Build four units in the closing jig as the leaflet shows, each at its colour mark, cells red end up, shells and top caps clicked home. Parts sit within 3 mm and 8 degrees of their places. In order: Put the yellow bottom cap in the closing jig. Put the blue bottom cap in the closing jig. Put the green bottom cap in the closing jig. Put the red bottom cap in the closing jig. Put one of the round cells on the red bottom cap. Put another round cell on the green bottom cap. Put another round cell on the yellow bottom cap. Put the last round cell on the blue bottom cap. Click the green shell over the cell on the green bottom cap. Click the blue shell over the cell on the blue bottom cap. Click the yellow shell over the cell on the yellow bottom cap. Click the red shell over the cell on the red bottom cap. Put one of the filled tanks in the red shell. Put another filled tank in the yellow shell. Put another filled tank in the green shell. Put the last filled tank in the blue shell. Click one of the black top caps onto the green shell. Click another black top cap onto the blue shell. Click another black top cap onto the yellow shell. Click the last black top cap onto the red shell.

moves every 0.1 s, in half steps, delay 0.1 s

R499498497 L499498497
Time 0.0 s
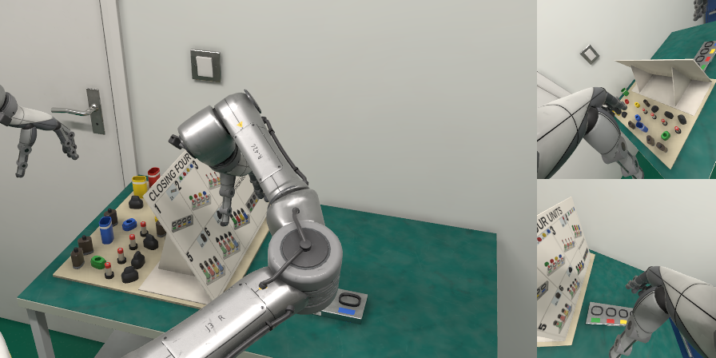C530 R487670518500600500566500575104t509490633i525612635m507613635r489613631e512636424 L378664550500600500434500425104t509510633i525388635m506387635r489387631e280643508

B503497500
B511489499
R505500496 B521479499
B530471499
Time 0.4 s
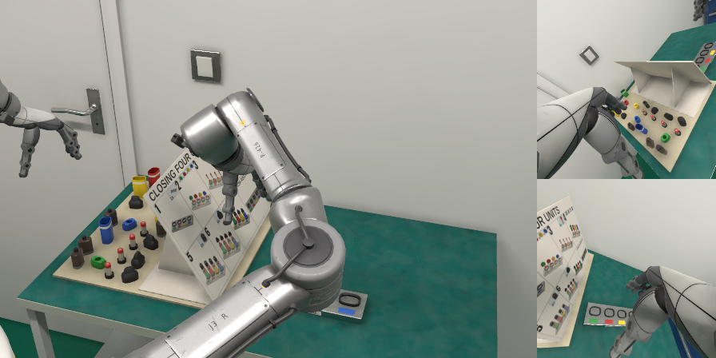C530 R490670518501600500566500575104t509490633i525612635m507613635r489613631e515636424 L382664550501600500434500425104t509510633i525388635m506387635r489387631e283643508

B537464498
B540460497
B540459498
B538462498
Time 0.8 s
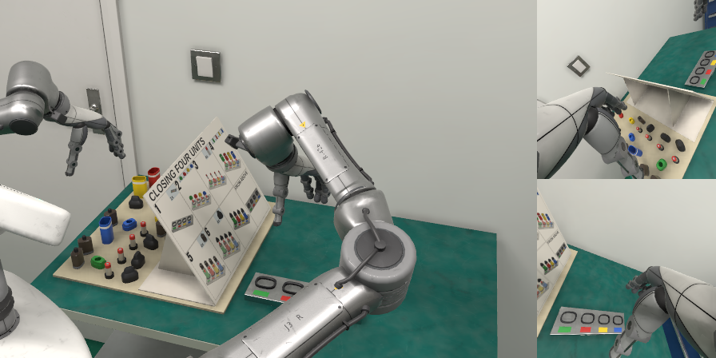C530 R516671519500600500567500574104t509490633i525612635m507613635r489613631e537636424 L408664552500600500433500425104t509510633i525388635m506387635r489387631e305642510

B533467498
B525475498
B516485499
B506494499
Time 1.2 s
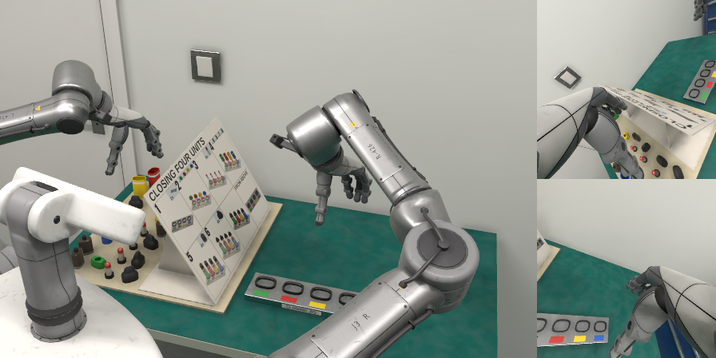C530 R535671520500600500567500574104t509490633i525612635m507613635r489613631e557635425 L427664553500600500433500426104t509510633i525388635m506387635r489387631e326644512

L491498496
hold
hold
hold
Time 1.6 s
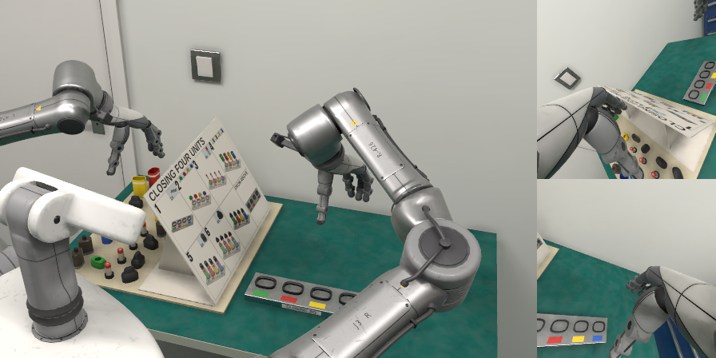C530 R534670519500600500567500574104t509490633i525612635m507613635r489613631e559635425 L426663553500600500433500426104t509510633i525388635m506387635r489387631e328644512

hold
hold
hold
hold
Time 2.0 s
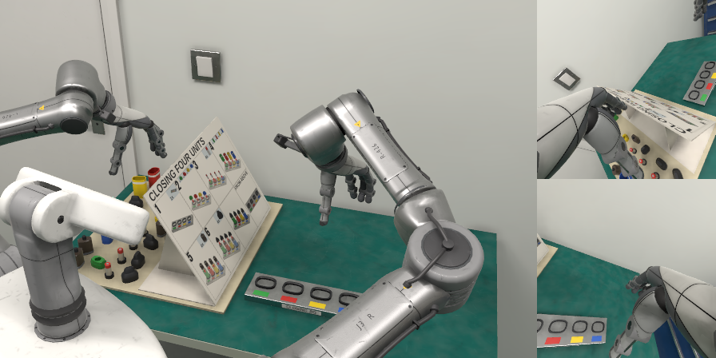C530 R535671519500600500567500574104t509490633i525612635m507613635r489613631e559636425 L427664553500600500433500426104t509510633i525388635m506387635r489387631e329643512

hold
L501482498
L499466497
L499456494
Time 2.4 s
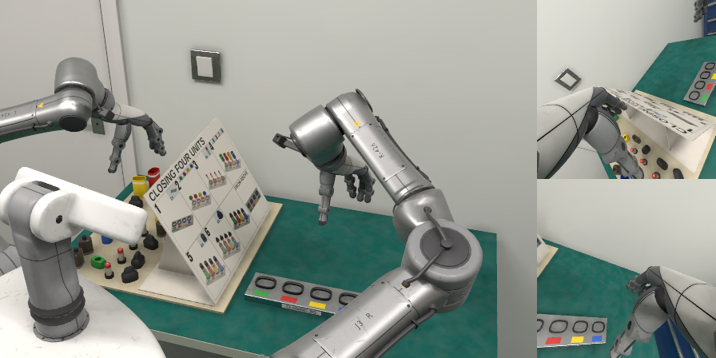C530 R535671520500600500567500574104t509490633i525612635m507613635r489613631e559636425 L427661553500600500433500426104t509510633i525388635m506387635r489387631e329642512

L500452493
L501456496
L499466497
L499480497
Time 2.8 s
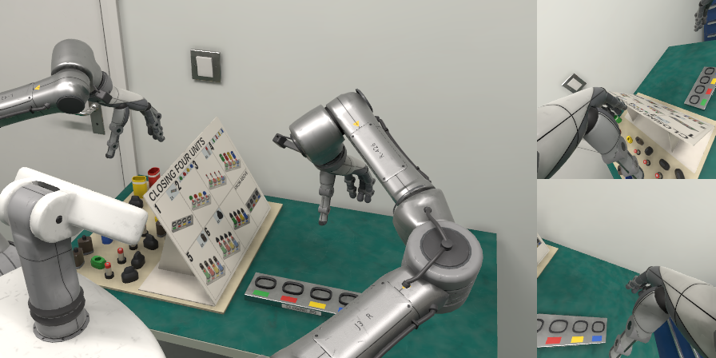C530 R535671519500600500567500574104t509490633i525612635m507613635r489613631e559636425 L427652553500600500433500426104t509510633i525388635m506387635r489387631e330635511

hold
hold
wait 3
L500496493
hold
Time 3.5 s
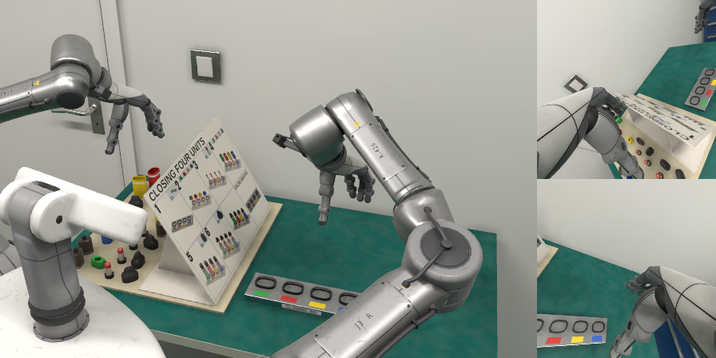C530 R535671519500600500567500574104t509490633i525612635m507613635r489613631e559636425 L427651553500600500433500426104t509510633i525388635m506387635r489387631e330634511

hold
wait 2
L499500497
L498502499499502502500
L497506501498506503500
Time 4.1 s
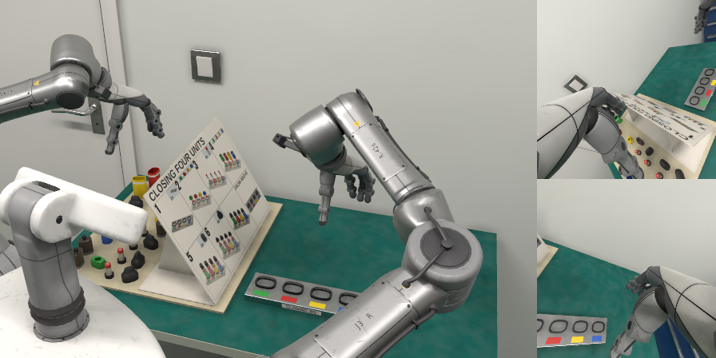C530 R535671519500600500567500574104t509490633i525612635m507613635r489613631e559636425 L427651553500600500433500426104t509510633i525388635m506387635r489387631e330634511

L498508503498508503500e503496502
L496510507495508504500e506500506
L495512511494510506500e507494504
L495516511496514507500e506490502
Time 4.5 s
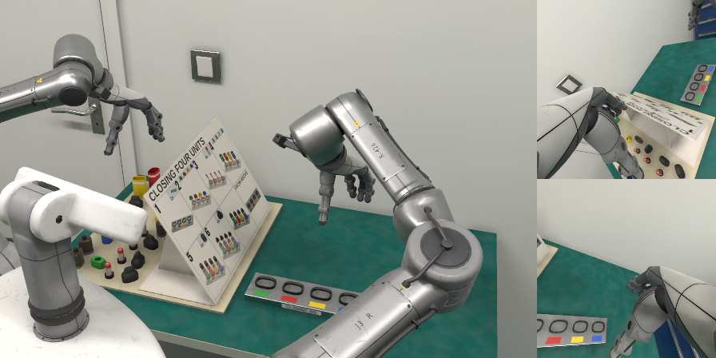C530 R535671519500600500567500574104t509490633i525612635m507613635r489613631e559635425 L426653554497600496429495430104t509510633i525388635m506387635r489387631e331634511

L492518512496516507500e505494503
L492520512494516506500e507494504
L491522513492518505500e508494505
L490522515492520505500e509498508
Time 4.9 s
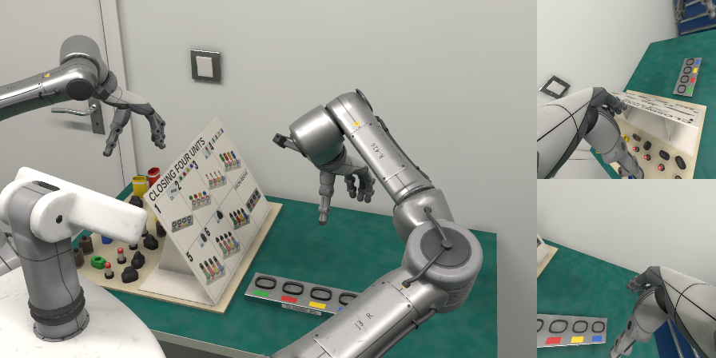C530 R535671519500600500567500574104t509490633i525612635m507613635r489613631e559635425 L425658558491599492421488440104t509510633i525388635m506387635r489387631e332633512

L489522517492520505500e510502511
L488522518493522503500e511504512
L488522518494522501500e511504512
L488522518494522501500e511502512
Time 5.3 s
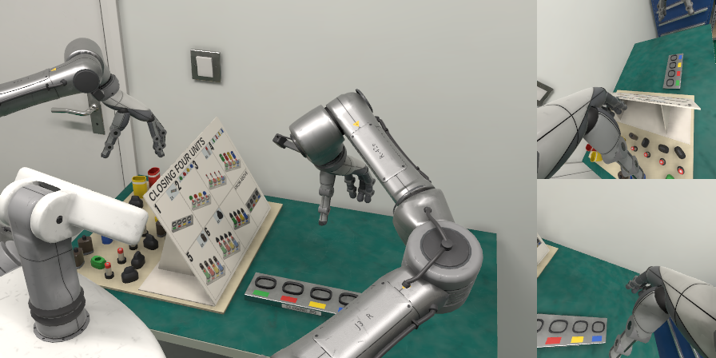C530 R535671519500600500567500574104t509490633i525612635m507613635r489613631e559636425 L423664562487598488413483455104t509510633i525388635m506387635r489387631e334631513

L488522518493524500500e513500513
L488520518494524498500e513500513
L487520520497524498500e512498510
L485520519498522496500e510494507
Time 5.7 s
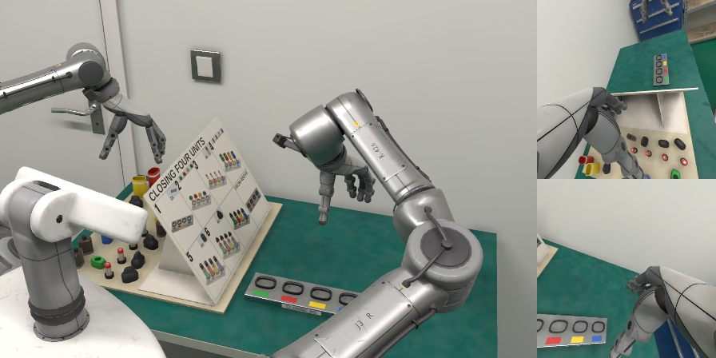C530 R535671520500600500567500574104t509490633i525612635m507613635r489613631e559635424 L420669567485598486406481472104t509510633i525388635m506387635r489387631e336630515

L484516518497520493500e510494507
L481514519500520493500e510494507
L481514519501520491500e510494507
L481512519501518491500e510494507
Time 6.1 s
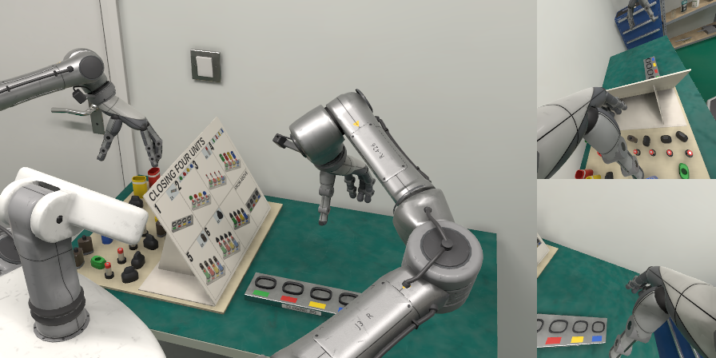C530 R535671519500600500567500574104t509490633i525612635m507613635r489613631e559636424 L416673572488598487402486489104t509510633i525388635m506387635r489387631e337629515

L481510519503516492500e510494507
L479508517505514492500e508490503
L480506516505512492500e506490502
L480506513505512492500e506492502
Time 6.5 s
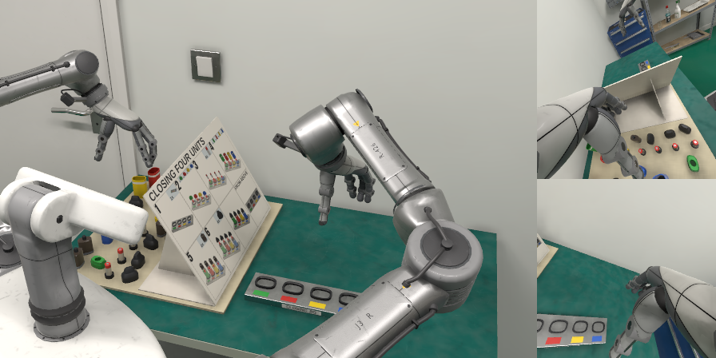C530 R535671520500600500567500574104t509490633i525612635m507613635r489613631e559636424 L412675577494599491400494500104t509510633i525388635m506387635r489387631e338627515

L480506513505512492500e508492503
L480504513505510492500e506492502
L483502511506508494500e506492502
L485502509506506494500e506494502
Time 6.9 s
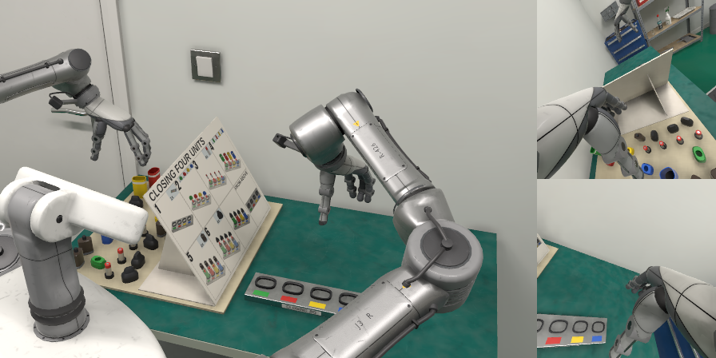C530 R535670520500600500567500574104t509490633i525612635m507613635r489613631e559635424 L408677581499600495400500509104t509510633i525388635m506387635r489387631e338625515

L486500507506504494500e504494501
L487500506505504496500e507494504
L491500503502504497500e508494503
L494498501502502497500e507496504
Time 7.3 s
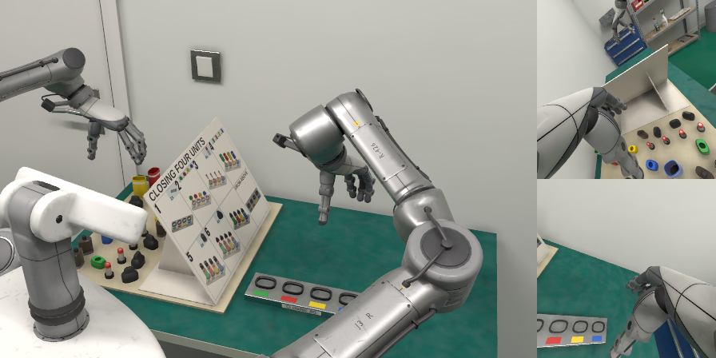C530 R535670519500600500567500574104t509490633i525612635m507613635r489613631e559635424 L405678583503600498401503513104t509510633i525388635m506387635r489387631e338624514

L497498498
hold
hold
hold
hold
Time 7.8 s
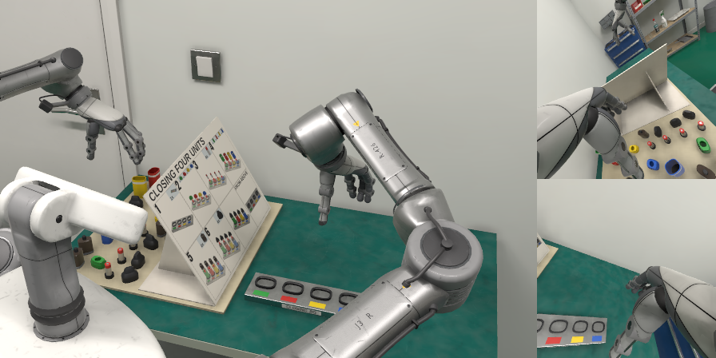C530 R535671519500600500567500574104t509490633i525612635m507613635r489613631e559635424 L405678584504600499401504513104t509510633i525388635m506387635r489387631e337624514

Lr500505501
Lr499529498
Li501500500r499563474
Lr501561447
Lr505533448
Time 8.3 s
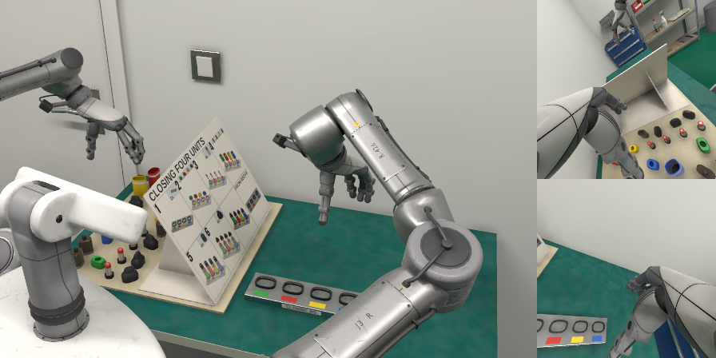C530 R535671519500600500567500574104t509490633i525612635m507613635r489613631e559635424 L405678584504600499401504513104t509510633i525388635m506387635r484439618e338624514

Lr502506470
Lr500502491
Lr500501495
R504494491 L505500503t501495501i500503501m500503500
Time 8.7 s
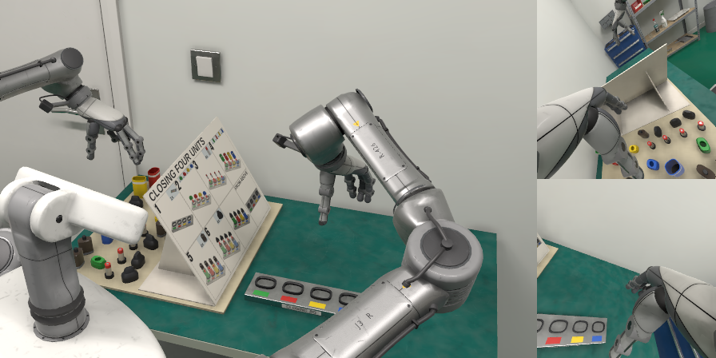C530 R535671519500600500567500574104t509490633i525612635m507613635r489613631e559635424 L405678584504600499401504513104t509510633i526388635m506387635r490457575e337624514

R516484475 L516510515t501492501i500507501m500506500
R530474457 L529520529t502490500i500510500m500509500
R543466442 L542528542t502490500i500510500m500510500
R552458431 L550536552t502490500i500509499m500511500e579500554
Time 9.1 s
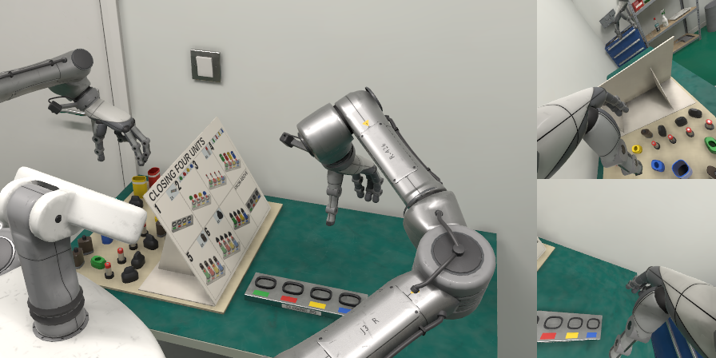C530 R539667513500600500567500574104t509490633i525612635m507613635r489613631e562634420 L409681589504600499401504513088t510500634i526397636m506395635r489457572e343622518

R555456426 L551544554t502490500i500509500m500511500e582518558
R555454423 L547556552t502490500i500510500m500511500e575536553
R556454424 L541568543503500499500t502490500i500510500m500511500e560552546
R556454424 L530578531t502490500i500511500m500511500e543562540
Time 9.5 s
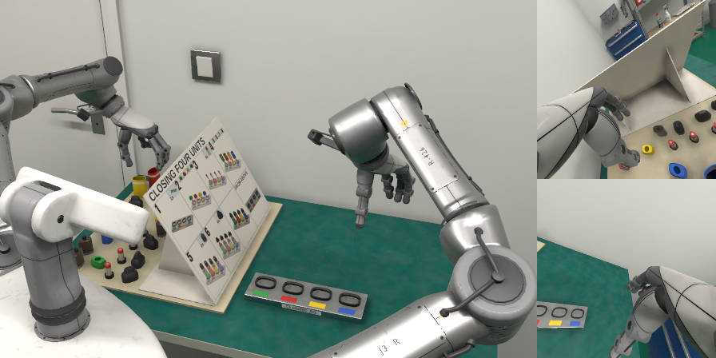C530 R551657498500600500567499574104t509490633i525612635m507613635r489613631e569631404 L420693601504600498401504513062t512488634i526409636m506409635r489457572e359625529

R557452423 L520586520t500499500i500501500m500501500e528566530
R558452421 L513588513t501486498i499507499m500507498r500500498e522564524
R556452422 L506582506t500501500i500503500m500502500r500500499e514558516
R553456425 L504570501t500498500i500505500m500504500
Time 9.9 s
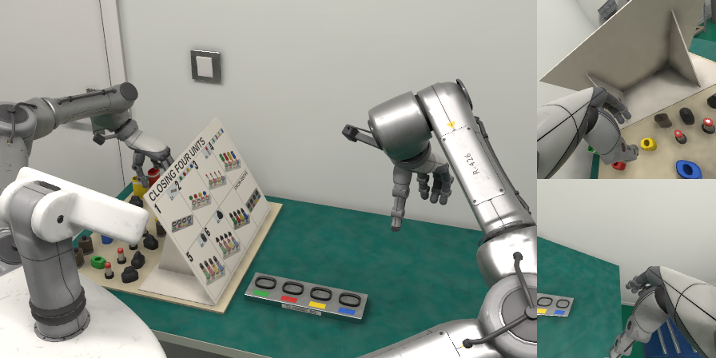C530 R564647481500600500567500574104t509490633i525612635m507613635r489613631e574628387 L425712606504600498401504514043t514477633i525418635m506418634r489457571e366639535

R551458428 L501552498502500501500t500492499i500505500m500504500
R545464438 L499532497t500501500i500501500m501500500r500500501
R534474451 L499516497t500502500i500499500m500500501e502524504
R522484466 Lt499505501m500499501
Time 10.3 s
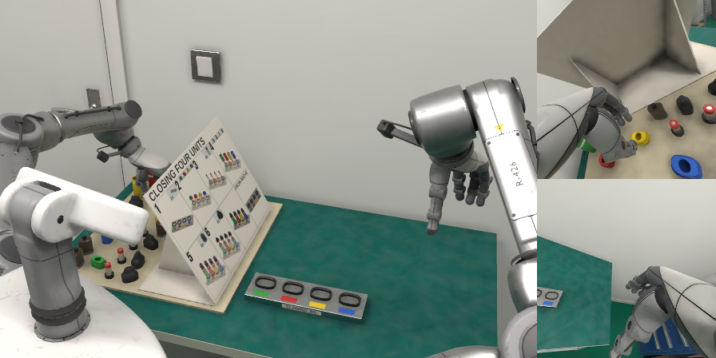C530 R574639467500600500567500574104t509490633i525612635m507613635r489613631e575626373 L425722606504600499401504514039t514476633i525422635m507420635r489457571e367646537

R511492483 L499500497
hold
hold
hold
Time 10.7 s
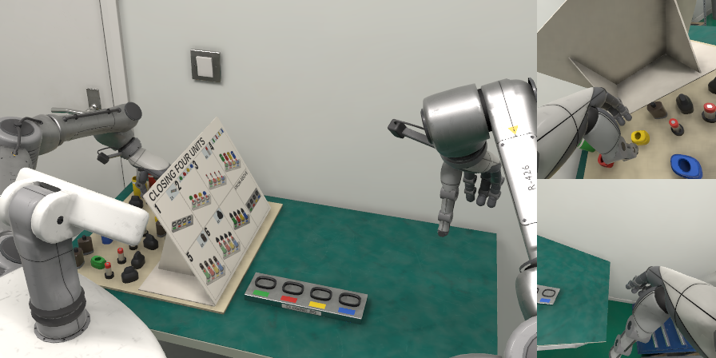C530 R576638465500600500567500574104t509490633i525612635m507613635r489613631e575626369 L425723606504600499401504513043t514479634i525420635m507420636r489457571e367648537

hold
hold
R499498494 L499494497
R500498493
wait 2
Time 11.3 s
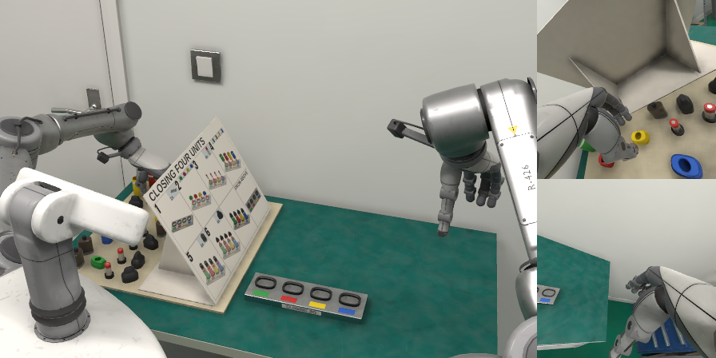C530 R576638464500600500567500574104t509490633i525612635m507613635r489613631e575626369 L425723606504600499401504513043t514479634i525420635m507420636r489457571e367647537

hold
L502520497
L503540495
L503540495501498498500
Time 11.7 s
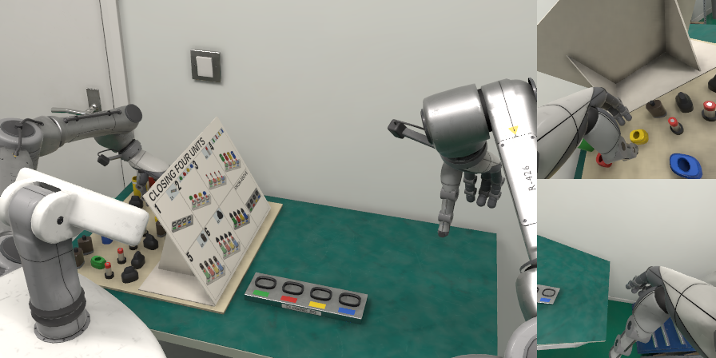C530 R576638464500600500567500574104t509490633i525612635m507613635r489613631e575626369 L425726606504600499401504514043t514479634i525420635m507420636r489457571e367648537

L501530496
L499514497
hold
hold
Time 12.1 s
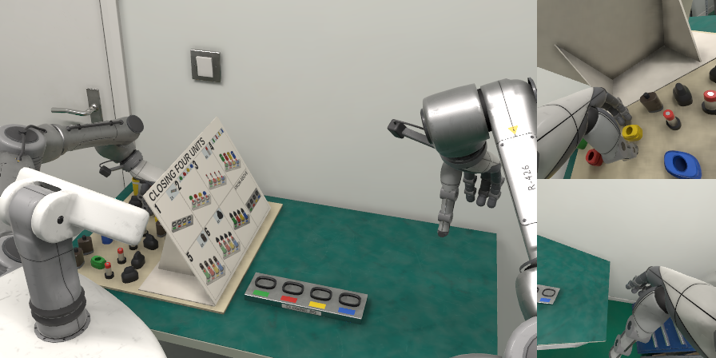C530 R576638464500600500567500574104t509490633i525612635m507613635r489613631e575626369 L425732606504600499401504513043t514479634i525420635m507420636r489457571e367652538

L501498496502500501500t500497500i500501500m500502500
Lt501494500i500505500m500506500
hold
Lt501495500i500505500m500506500
Lt501496500i500505500m500506500
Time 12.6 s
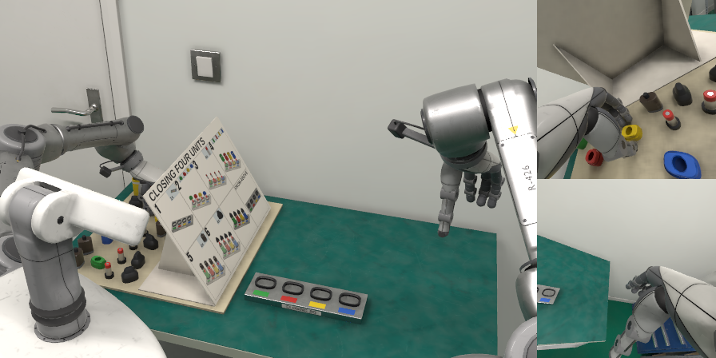C530 R576638464500600500567500574104t509490633i525612635m507613635r489613631e575626369 L425732606504600500401504513034t515474634i525424635m507425636r489457571e367652538

Lt501496500i500505500m500506500
Lt501496500i500505500m500506500
Lt500499500i500505500m500501499
Lt500501500i500505500m500500499
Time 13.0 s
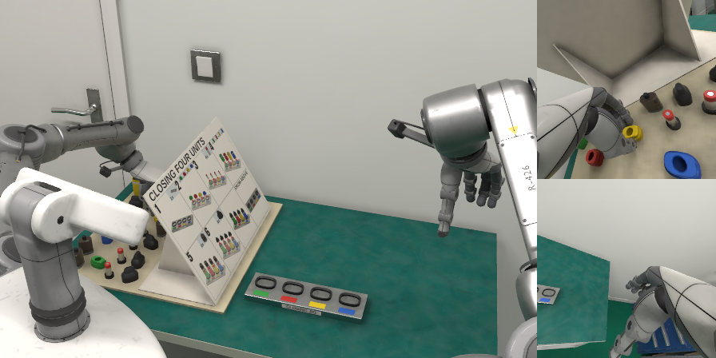C530 R576638464500600500567500574104t509490633i525612635m507613635r489613631e575626369 L425732606504600500401504513024t515470634i525430635m507430636r489457571e367652538

Li500505500
Li500505500
Lt500497500i500501500m500501500
Lt501491498i499503499m500503499r500500498
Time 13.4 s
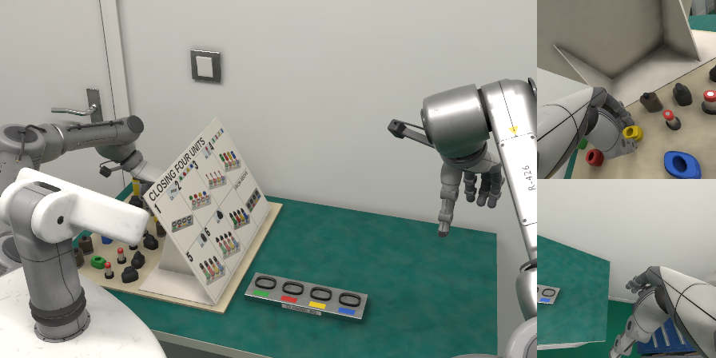C530 R576638464500600500567500574104t509490633i525612635m507613635r489613631e575626369 L425732606504600500401504513023t515471634i526435636m507430635r489457571e367652538

Lt501491498r500500497
L501490496t501492498i499504498m500504499r500500497
L501482496t500493499r500500497
L499474497t500493499i500505499m500504499r500500497
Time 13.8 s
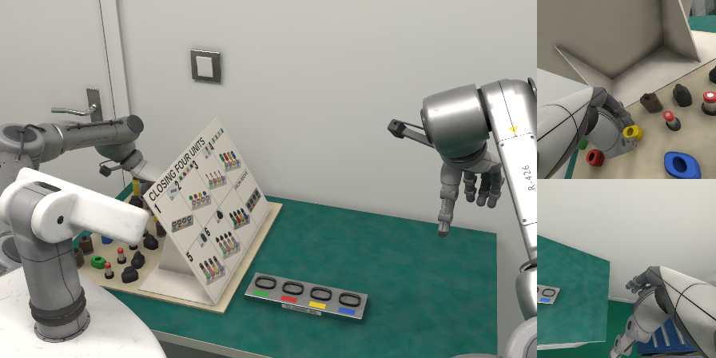C530 R576638464500600500567500574104t509490633i525612635m507613635r489613631e575626369 L425731606504600500401504513019t515469634i525435635m507432635r489457568e367651538

L499466497t500491498i500505499r500500497
L501460496t500490497i499506498m500505498r500500497
L501460496t500489497i499506498r500499497
L499474497t500490497r500499497
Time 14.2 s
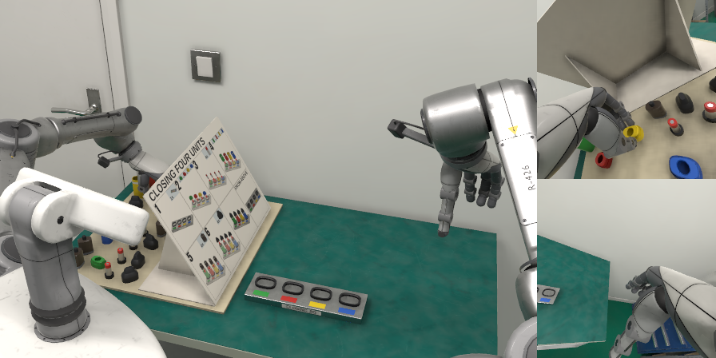C530 R576638464500600500567500574104t509490633i525612635m507613635r489613631e575626369 L425724605504600500401504513018t515468634i526436635m507432635r489457564e365649537

Lt500489498
Lt500490497r500499498
Lt500490497
L501494496t500490497r500499499e511496505
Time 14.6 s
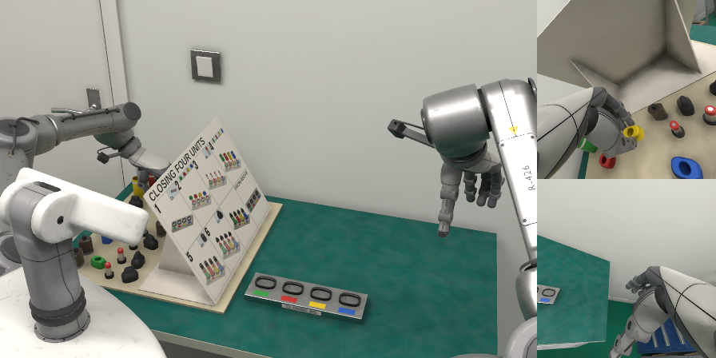C530 R576638464500600500567500574104t509490633i525612635m507613635r489613631e575626369 L425722606504600500401504513018t515468634i526436635m507432635r489455561e365647536

L501472496500496500500t500490498r500498499
L502444494500490500500t500490498
L504420486500486500500t500490498
L506404480500482500500t500489497
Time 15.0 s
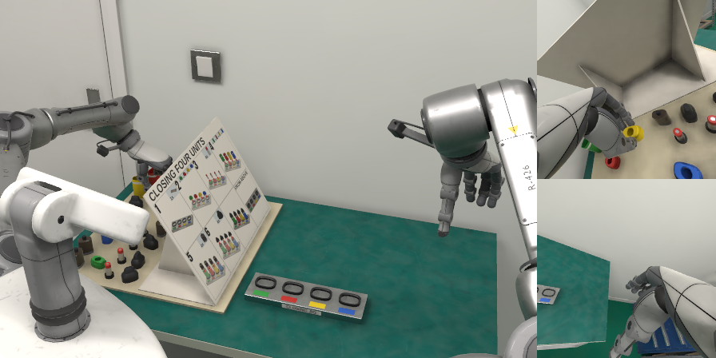C530 R576638464500600500567500574104t509490633i525612635m507613635r489613631e575626369 L425714605504600500400504508018t515468634i526436635m507433635r489453560e363644535

L507396474500478500500t500489497i499506498e467448474
L511394469500474500500t500487497i499507498m500506498
L515394467500472500500t500486496
L518394464500470500500t500485496i498508498m499507498
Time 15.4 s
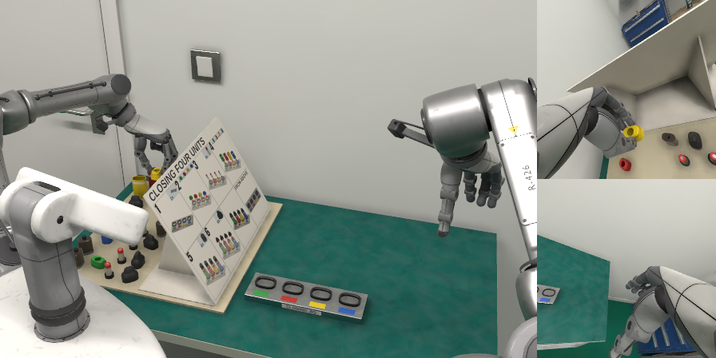C530 R576638464500600500567500574104t509490633i525612635m507613635r489613631e575626369 L428692600504600501401504490018t515468634i526436635m507433635r489453560e354632528

L524396463500470500500t500485496
L528400464500468500500t500486496
L540404464500468500500t500485496i499508497
L551412462500468500500t500485496
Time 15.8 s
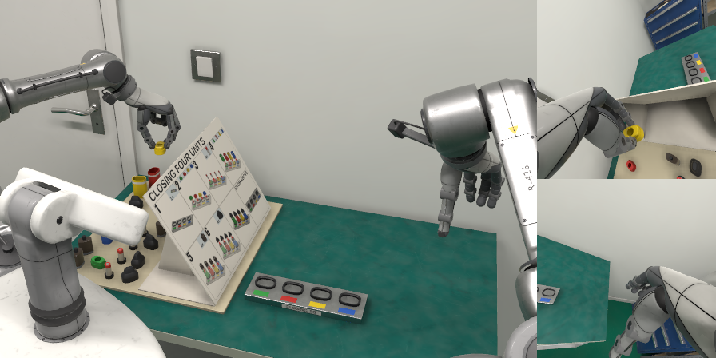C530 R576638464500600500567500574104t509490633i525612635m507613635r489613631e575626369 L433670592503600502406503466017t516468634i525436636m506433635r489453560e347626522

L568430458500466500500t500485496e524476506
L585450457500464500500t500485496e541474515
L593476456500464500500t500485496
L595502452500464500500t500485496
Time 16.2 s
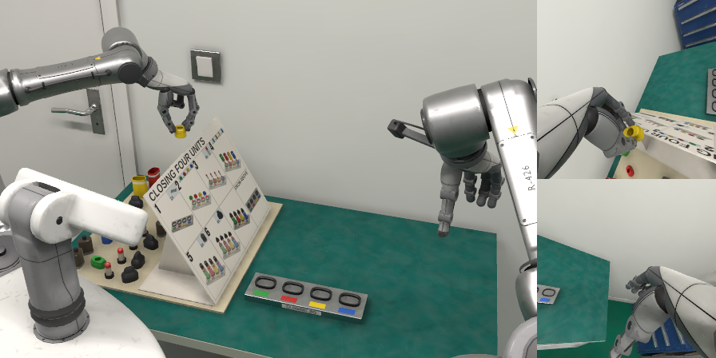C530 R576638464500600500567500574104t509490633i525612635m507613635r489613631e575626369 L449657584502600503418503443017t516468634i526436635m506433635r489453560e351621523

L594524451500466500500t500485496
L587538451500466500500t500485496
L580548450500466500500t500485496
L578552446500466500500t500485496e580496528
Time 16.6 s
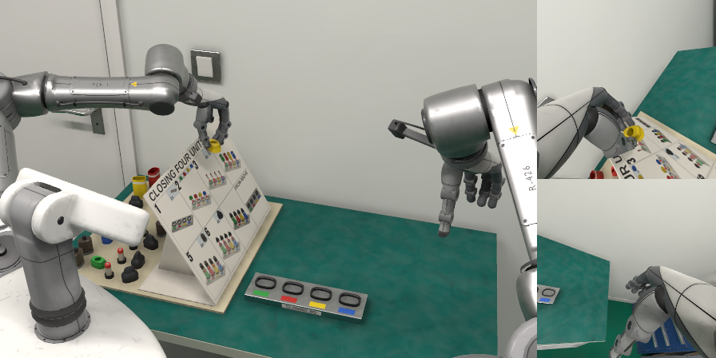C530 R576638464500600500567500574104t509490633i525612635m507613635r489613631e575626369 L469663574500600503436502423017t516468634i526436635m506433635r489453560e363620528

L575558444500466500500t500485496e588498526
L572560444500466500500t500485496e596504524
L571564446500468500500t500485496e600510522
L568564446500470500500t500485496e603512517
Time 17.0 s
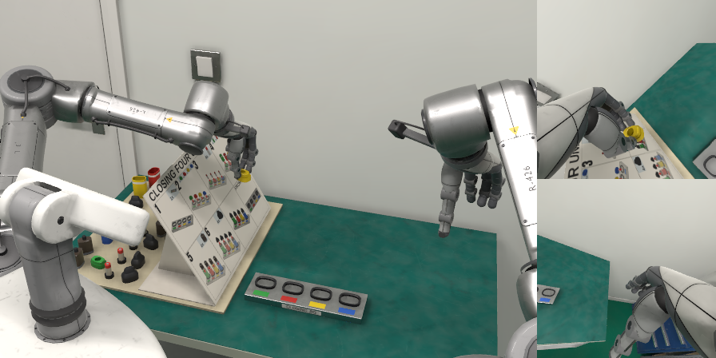C530 R576638464500600500567500574104t509490633i525612635m507613635r489613631e575626369 L486676562499600503458502409017t516468634i526436635m506433635r489453560e382619534

L565564444500472500500t499485496
R497498498 L565564444500472500500t499485496
L562566445500474500500t499485496
L562568445500476500500t499485496
